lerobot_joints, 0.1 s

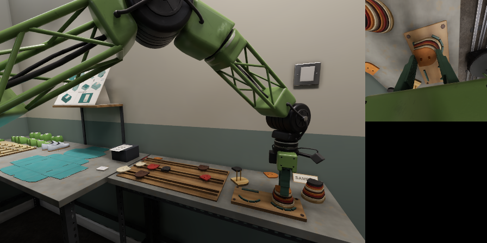R joints 15 54 73 -1 52 46, 1008 -255 52, 1 -1 -100, -87 -49 0, 44. Torso joints 592. Base. Camera 461 -479 357, 56 81 -14, 82 -57 -2
{"j1.pos": 15.0, "j2.pos": 54.2, "j3.pos": 73.5, "j4.pos": -0.5, "j5.pos": 51.7, "j6.pos": 46.3, "grip.pos": 43, "t1.pos": 592.4, "forward.pos": 0.0, "left.pos": 0.0, "turn_left.pos": 0.0}

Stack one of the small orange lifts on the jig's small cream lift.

{"j1.pos": 15.0, "j2.pos": 54.3, "j3.pos": 73.5, "j4.pos": -0.5, "j5.pos": 51.6, "j6.pos": 46.3, "grip.pos": 57, "t1.pos": 592.3, "forward.pos": 0.1, "left.pos": 0.0, "turn_left.pos": 0.0}
